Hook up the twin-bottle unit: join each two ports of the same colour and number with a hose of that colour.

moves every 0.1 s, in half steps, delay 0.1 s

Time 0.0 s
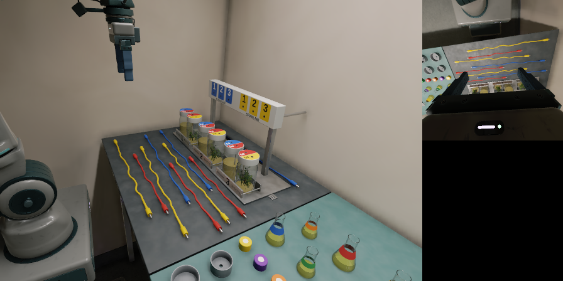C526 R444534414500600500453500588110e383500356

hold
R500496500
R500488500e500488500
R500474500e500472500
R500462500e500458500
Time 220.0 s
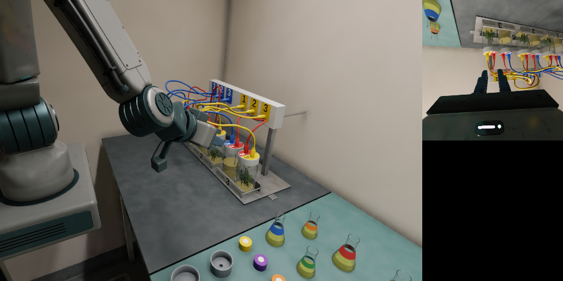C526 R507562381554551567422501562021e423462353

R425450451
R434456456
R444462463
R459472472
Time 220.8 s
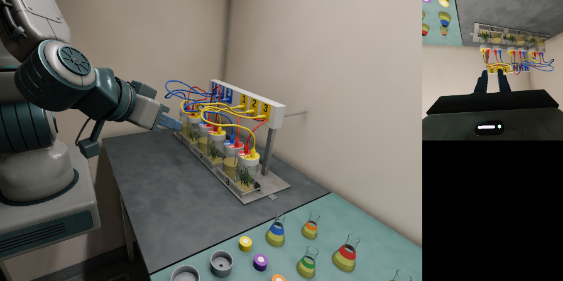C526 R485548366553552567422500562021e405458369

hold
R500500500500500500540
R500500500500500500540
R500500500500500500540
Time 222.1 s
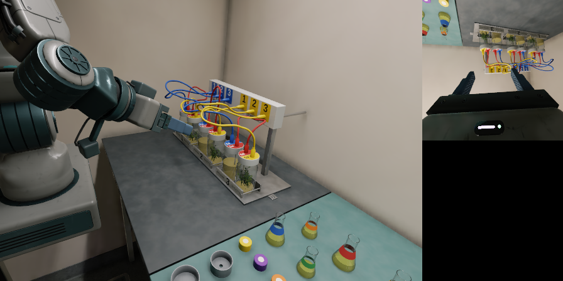C526 R485548366553552567422500562080e405458369

done
